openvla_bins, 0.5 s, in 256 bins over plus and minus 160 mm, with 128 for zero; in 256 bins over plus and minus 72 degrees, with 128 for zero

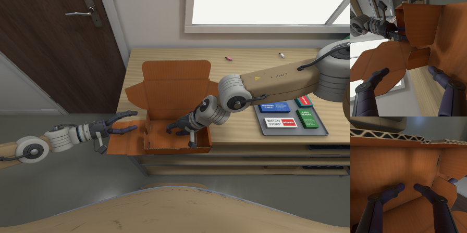R -1 64 613, -46 35 82, -88 -24 -40, 18, tips 0 -16 144, 0 19 147. L -157 17 574, 90 -24 37, -21 52 83, 87, tips 0 52 146, 0 -51 146. Base. Head 0 58. Camera 1400, 0 -52 -85

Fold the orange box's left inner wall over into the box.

128 128 128 128 128 128 91 128 128 128 128 128 128 112 158 112 127 128 131 144 128 121 128 128 135 128 128 128 128 128 128
